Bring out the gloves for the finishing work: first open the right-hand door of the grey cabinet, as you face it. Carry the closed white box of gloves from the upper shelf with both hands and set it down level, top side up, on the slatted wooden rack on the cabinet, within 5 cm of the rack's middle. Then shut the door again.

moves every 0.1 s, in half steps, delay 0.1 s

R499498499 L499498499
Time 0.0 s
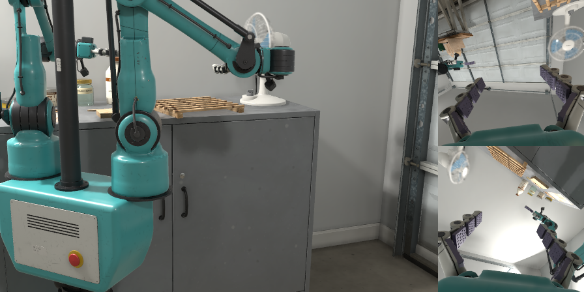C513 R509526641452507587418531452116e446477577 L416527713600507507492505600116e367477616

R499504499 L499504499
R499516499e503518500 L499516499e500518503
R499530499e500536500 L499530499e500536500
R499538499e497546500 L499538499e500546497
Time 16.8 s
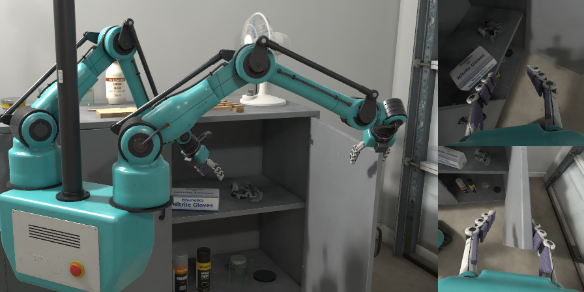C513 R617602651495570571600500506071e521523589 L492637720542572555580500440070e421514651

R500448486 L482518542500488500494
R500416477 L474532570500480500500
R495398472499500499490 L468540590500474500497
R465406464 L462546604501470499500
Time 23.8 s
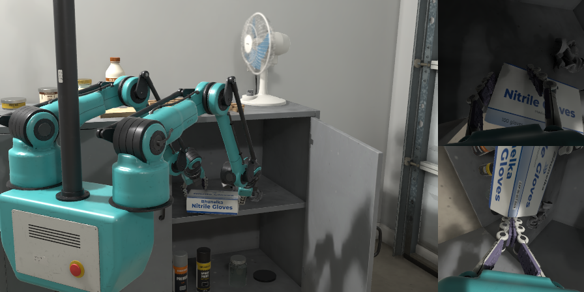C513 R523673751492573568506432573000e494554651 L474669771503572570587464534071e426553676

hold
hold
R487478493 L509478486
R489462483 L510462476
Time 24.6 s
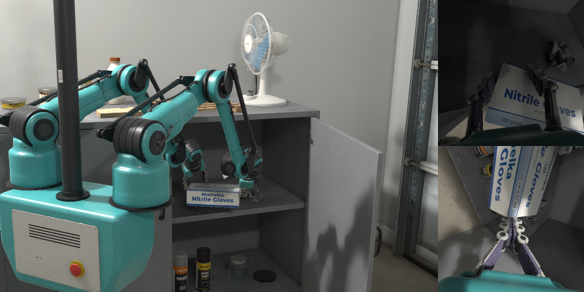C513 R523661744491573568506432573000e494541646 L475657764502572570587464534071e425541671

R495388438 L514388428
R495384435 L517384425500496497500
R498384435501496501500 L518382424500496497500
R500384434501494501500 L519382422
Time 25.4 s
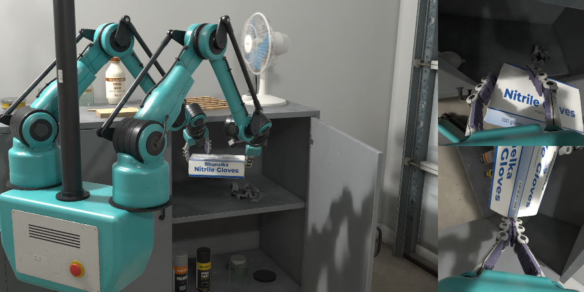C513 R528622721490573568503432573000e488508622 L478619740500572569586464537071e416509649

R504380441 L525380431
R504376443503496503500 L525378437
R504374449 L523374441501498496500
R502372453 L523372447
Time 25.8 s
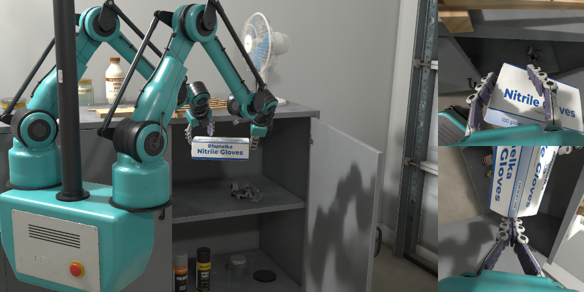C513 R531602710489573568503432573000e480496608 L481598729500572569586465537071e408498638

R501370460 L522370454
R498368469 L517368463
R490366484 L512366478
R483366500 L504366496
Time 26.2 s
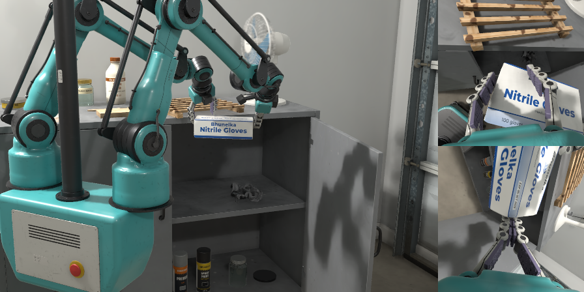C513 R533580704489573568503432573000e470489596 L484576723499572569586464538071e399492630

R471374528 L493374524501502496500
R458386555503500503500 L481388552
R445410581 L468412579
R435436600503500503500 L458436597500502497500
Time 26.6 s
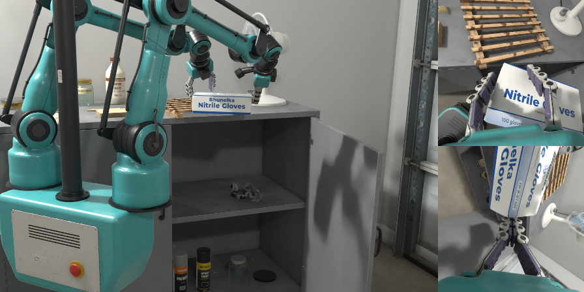C513 R529560712490573568504432573000e465487593 L480557731500572569586464537071e392490629

R429460611 L452460608
R426476616 L450478612
R426490619503500503500 L449490614501500496500
R425498618 L449498614
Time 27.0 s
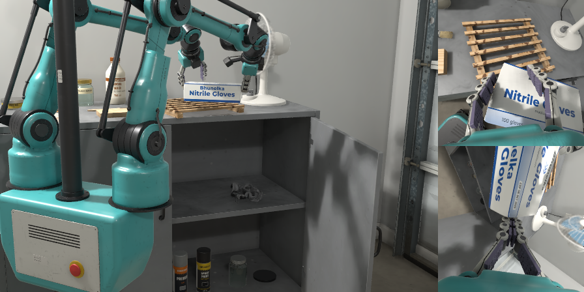C513 R519556731491573568504432573000e466489601 L470553751501573569587465536071e392491635

R426504616 L448504612501500496500
R426508614 L450510610
R432512608501498504500 L455514603501500496500
R436514601 L459516596
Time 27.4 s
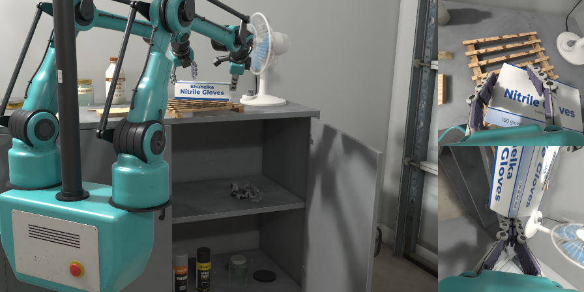C513 R509558751492573568505432573000e467494613 L460555771502572569587464535071e393494644

R442516593 L465516587
R448518584 L471518579
R455522574503498503500 L478520569
R462522565 L485522559500500497500
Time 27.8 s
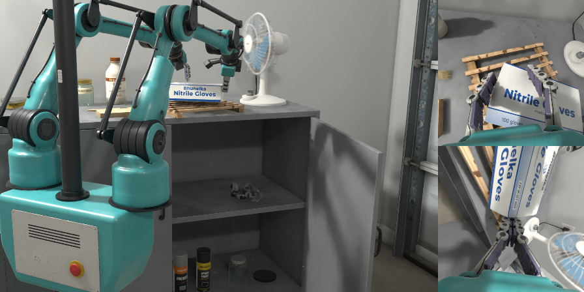C513 R502563766492573568505432573000e468500624 L454559787502572569587464535071e394499653

R471520551 L494520545
R478518535 L500518531500500497505
R491510520 L498510516
R503502509 L491502503500498497511
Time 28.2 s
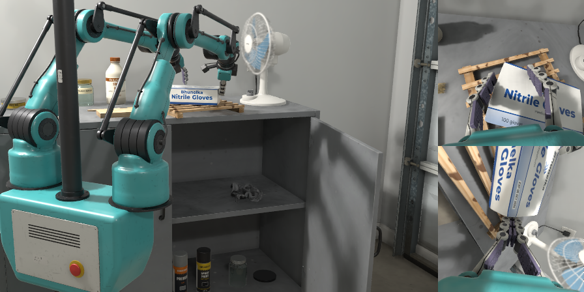C513 R500566773491572569505431573000e469505630 L452563794503572569587464534077e395503658

R516494502 L479494501
R525488498 L469488502
R521488496 L476488501
hold
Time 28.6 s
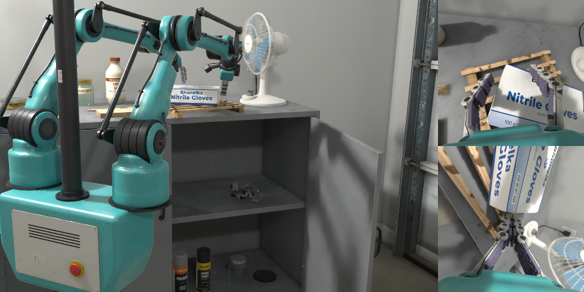C513 R503566774490572569505432573000e470506631 L448562794503572569586463535082e393502657

hold
R499496499 L499496499
hold
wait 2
L499496496
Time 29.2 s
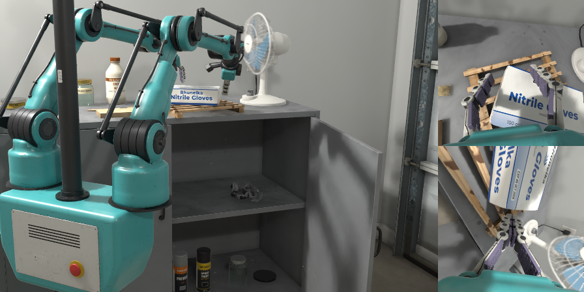C513 R504565774490572569506431573000e471506631 L448562794503572569586463535082e393502657

hold
hold
L500496497
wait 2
R510480485 L496476490
R523462469500502500500 L493454479501502501504
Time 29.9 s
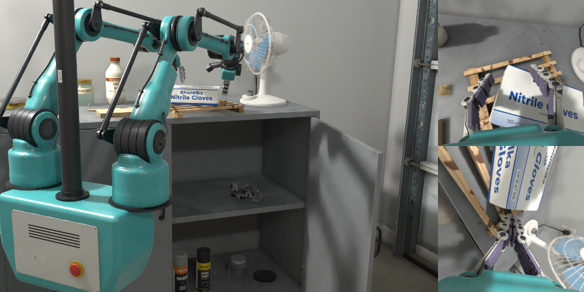C513 R504565774490572569505431573000e471506630 L448562794503572569586463535082e393501657

R543446447500504503500 L495430455503510503500
R562444429498508507500 L499424436504518507505
R578460416496514513500 L505438425506528511500
R588482409494520517500 L512460424505536514500
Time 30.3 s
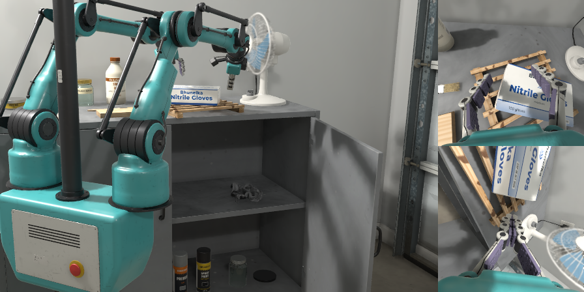C513 R512557764491572569510432573000e472501623 L447551786506571570589465528088e388495647

R593502409494524520500 L515478424505538514500
R593510409494526520500 L517484425505540514504
R593514409494526520500 L518486424507540516500
R593514409493526521500 L518488424507540516500
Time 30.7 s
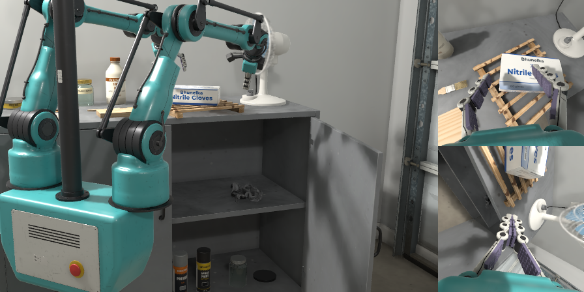C513 R528558748492573567528437572000e476498615 L450547773516570570596473505092e383489636

R593514409494526523500 L517488425505540514500
R593516409495526521500 L517488425505540514503
R593516409495526521500 L517488425505540514500
R592514408495526521500 L517488425507540516500
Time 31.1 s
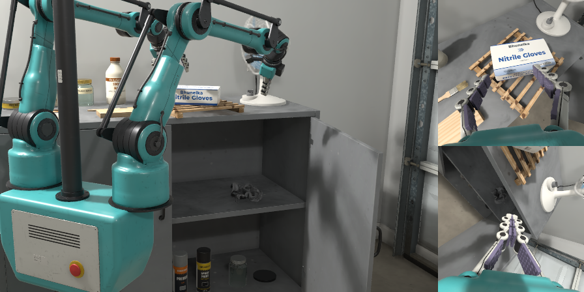C513 R545561733492574567547444568000e480497610 L454545760527569567596482480095e377486627

R593514409495526521500 L517488425505540514500
R593514409498526521500 L517488425505540514504
R593514409498526521500 L515488427505538514500
R593514409498526521500 L514488431505536514500
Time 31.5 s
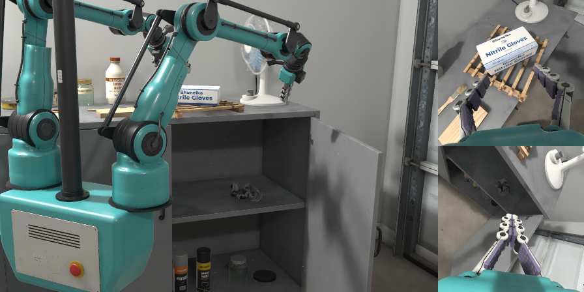C513 R562564717493574567565453560000e486498606 L457544746536569562590492457099e372485619

R593514409498524521500 L512490444503530511500
R592514411498524521500 L508492459503522509500
R592514411498524521500 L503494477501512504500
R592514411500526520500
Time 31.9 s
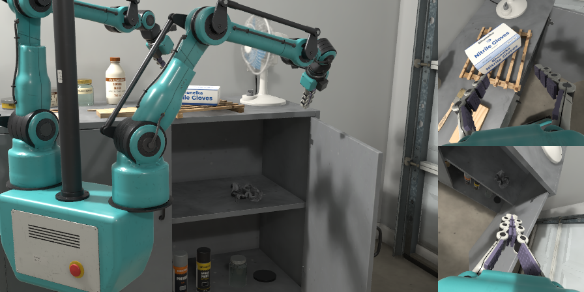C513 R579567701493574567579463549000e495502603 L459542737541571558581500442099e369485615

R590514409501524521500 L497498497500502500500
R592514408501524521500 L496498499
R593514409501524521500
R593514409503524520500
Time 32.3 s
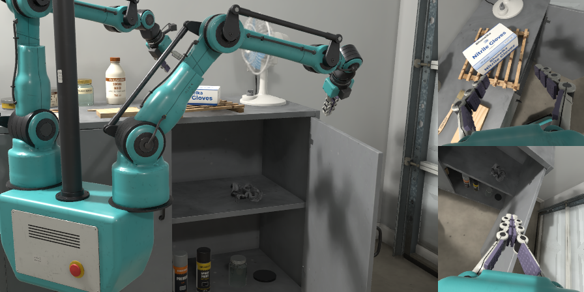C513 R596570685493572569589474537000e504508599 L460542736542571557580500440099e369485614

R592514411503524520500
R592512411503524520500
R592512411503524520500
R593514409504524518500
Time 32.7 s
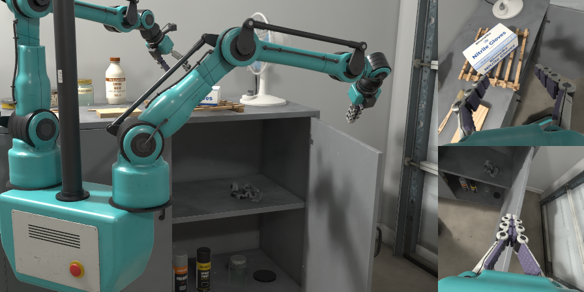C513 R613574669494571571596486523000e516517594 L459542736542571557580500440099e369485614

R590518412505524517500
R586526416505522517500
R572546433505518514500
R556566451504514510500
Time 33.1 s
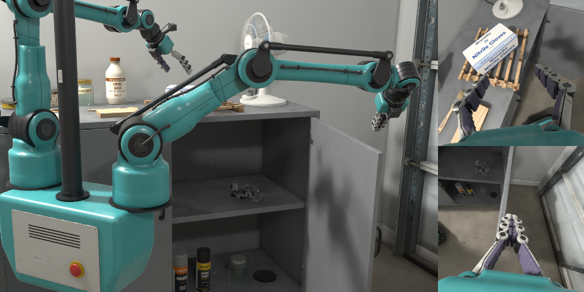C513 R629578654496568573600497509000e527533589 L459542736542571557580500440099e369485614

R536580474
R521582488500504503500
R510572496
R506558500
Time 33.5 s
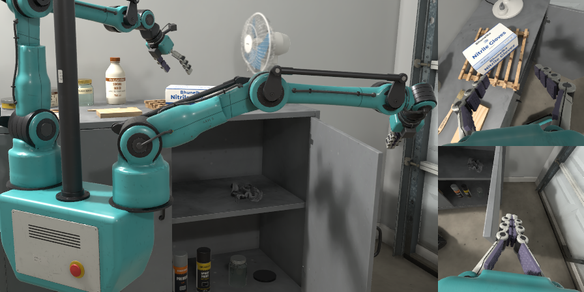C513 R636592649497567574600500504000e532544588 L459542736542571557580500440099e369485614

R500534500
hold
R497500500
hold
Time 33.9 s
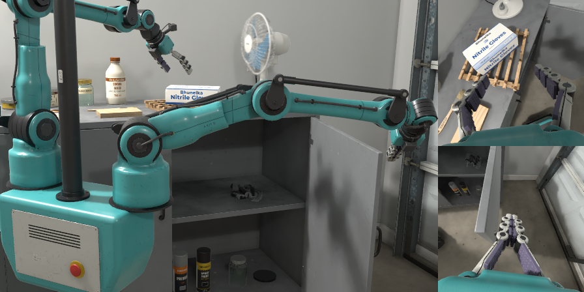C513 R637599649497567574600501504000e533546588 L459542736542571557580500440099e369485614

hold
hold
hold
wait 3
R482494496
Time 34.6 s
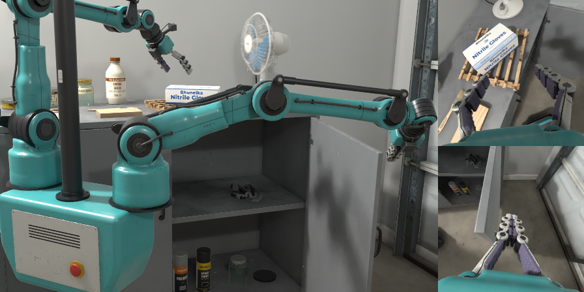C513 R637599649497567574600500504000e533546588 L459542736542571557580500441099e369485614

R465494492
R445492489499498499500 L494496500
R432494488
R421494488499496499500
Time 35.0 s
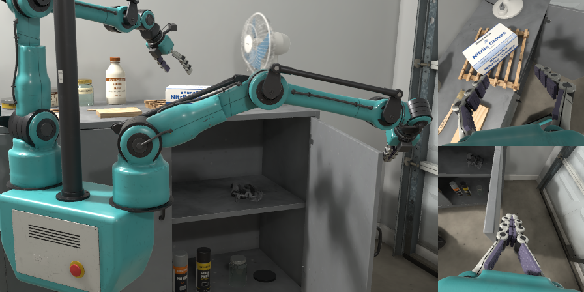C513 R631599648497567574600500504000e528533587 L459542736542571557580500441099e369485614

R410496485499496501500
R394496486499494501500
R381496487497494500500
R371496491497492500500
